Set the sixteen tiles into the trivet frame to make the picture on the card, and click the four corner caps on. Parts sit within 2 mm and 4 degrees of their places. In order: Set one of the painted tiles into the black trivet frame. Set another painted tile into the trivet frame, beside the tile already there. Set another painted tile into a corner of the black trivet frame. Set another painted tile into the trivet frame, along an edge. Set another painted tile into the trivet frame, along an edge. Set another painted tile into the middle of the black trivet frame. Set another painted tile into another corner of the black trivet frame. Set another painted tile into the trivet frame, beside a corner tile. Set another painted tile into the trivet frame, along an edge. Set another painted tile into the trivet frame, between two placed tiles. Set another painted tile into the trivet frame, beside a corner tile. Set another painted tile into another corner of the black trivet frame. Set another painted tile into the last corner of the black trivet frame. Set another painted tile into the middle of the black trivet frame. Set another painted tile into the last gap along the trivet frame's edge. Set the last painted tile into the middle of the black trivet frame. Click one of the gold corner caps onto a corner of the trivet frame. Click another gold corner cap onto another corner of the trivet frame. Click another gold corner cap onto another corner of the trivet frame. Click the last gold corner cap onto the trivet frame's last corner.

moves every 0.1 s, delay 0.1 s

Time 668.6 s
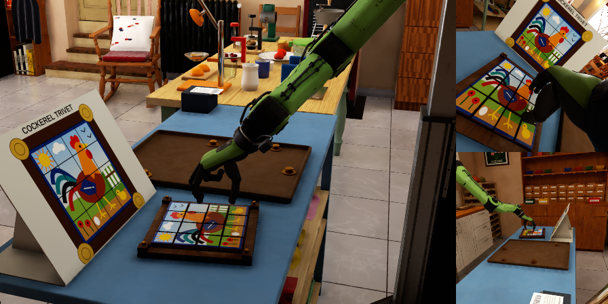C521 R493631513496600502400496509056t515512624i524582625m506583626r490541566e562563569

hold
hold
R502506514500501501500t500504500i500496500m500495499
R504512526501502501500t500505500i500495500
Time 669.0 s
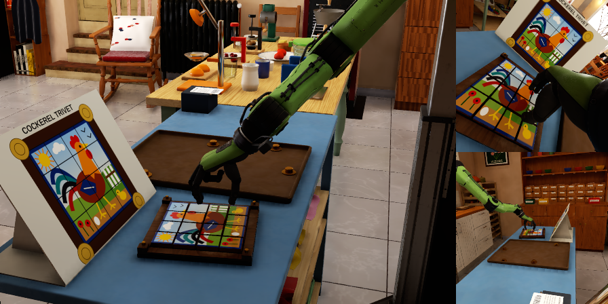C521 R493631513497600502400496509056t515512624i524582625m506583626r490541566e562563569

R503515524t500505500i500495500m500495500
R501514514499500500500t500504500i500495500m500496500
R501513506499499499500t500504500i500495500m500496500
R501509501t500504500i500495500m500495500
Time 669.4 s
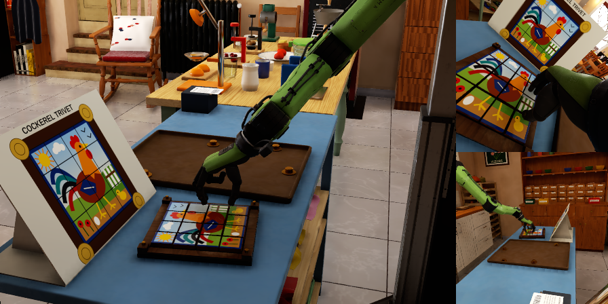C521 R494636521496600502401495510046t515516624i524577625m506577625r490541566e563563575

R500504499t500504500i500495500m500496500
Rt500503500i500495500m500496500
Rt500504500i500495500m500495500
Rt500504500i500495500
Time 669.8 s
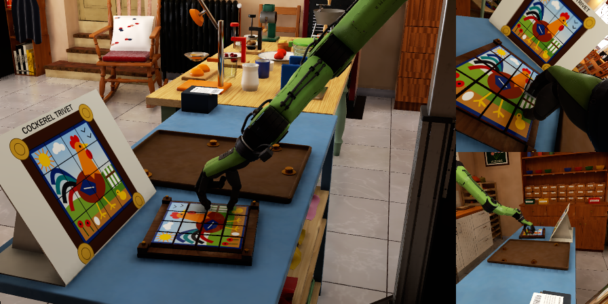C521 R495639522497600502401496510037t515520624i524571625m506572625r490541566e563564574

Rt500504500i500495500m500496500
Rt500505500i500495500m500495500
R500500501t500505500i500495500
R500500500500499500500t500505500i500495500m500495500
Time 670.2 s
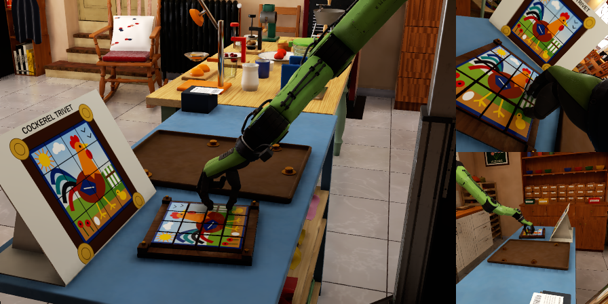C521 R495639522497600502401497510027t515523624i524564625m506566625r490541566e563564574

R499500499t500505500i500495500m500495500
R499500498t500505500i500495500m500495500
R499500498t500505500i500496500m500495500
Rt500505500m500495500
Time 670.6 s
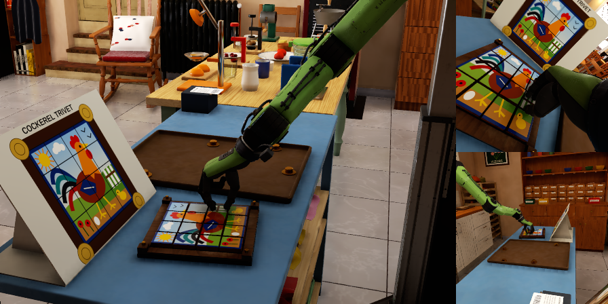C521 R495639521497600502400497509015t515528625i524558626m506560625r490541566e563564574

R499500499500500500500t501507500m500497500
R499500498t501508500
Rt501507499
R499500499t502508497i499497499m500498499r500500499
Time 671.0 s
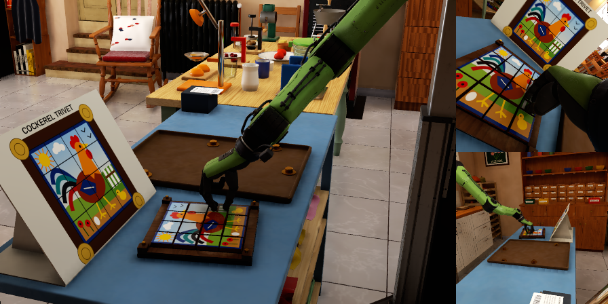C521 R495639521497600502400497509011t513530625i524555625m506556625r490541566e563564573

R498501499t503508499i499500500m500499500r500499500
R498501499t503509499i500501500m500500501
R499500499500499500500t501503500m500501500r500500501
R500500499m500501500
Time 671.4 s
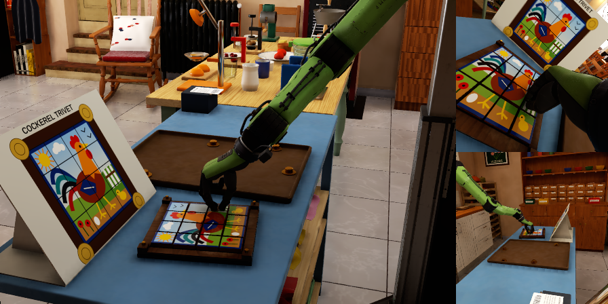C521 R494639520497600502400497509002t514537624i523555625m506555625r490540566e563564572

R500500499500500500500
R500500500t500499500
R501499503
R501496503500501501500
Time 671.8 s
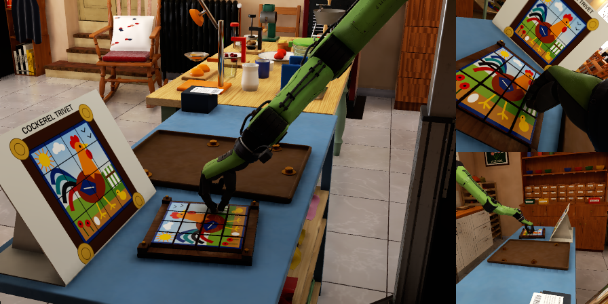C521 R494639520497600502400497508001t515540624i524556625m506556625r490540566e563564572

R500491502
R500484501501502502500
R500477500501503502500
R501479500501503502500
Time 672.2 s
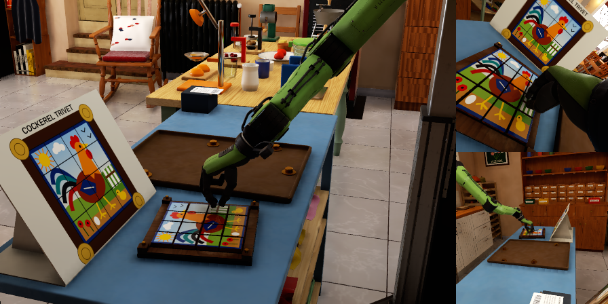C521 R494636521496600502401495510002t515539624i524556625m506556625r490540566e562563575

R501489500501502501500
hold
hold
hold
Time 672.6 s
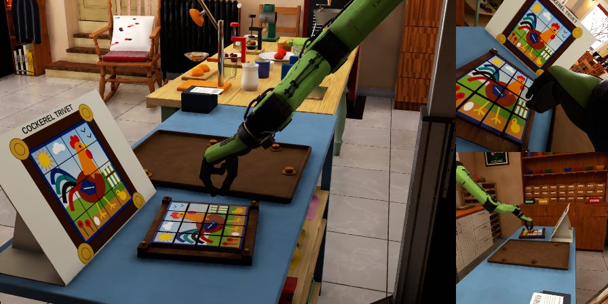C521 R495630521494600503401493513002t515539624i524556625m506556625r490540566e561562576

hold
R507498503500495501500t500495500i500504500m500505500
R516497507500489503500t500486500i500513500m500513500
R529498514500483503500t500485500i500514500m500514500
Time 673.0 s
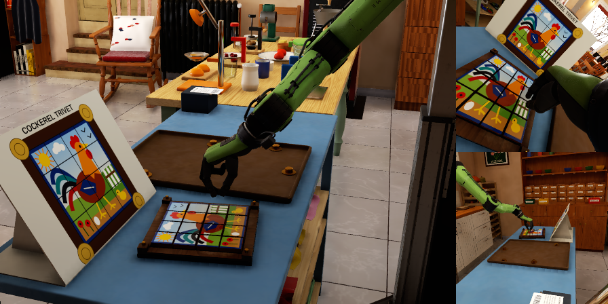C521 R495630521493600503401493510004t515538624i524556625m506557625r490540566e561562578

R541500519500479501500i500511500
R548504523499477499500m500505500
R549508523499478496500
R543511521500482495500
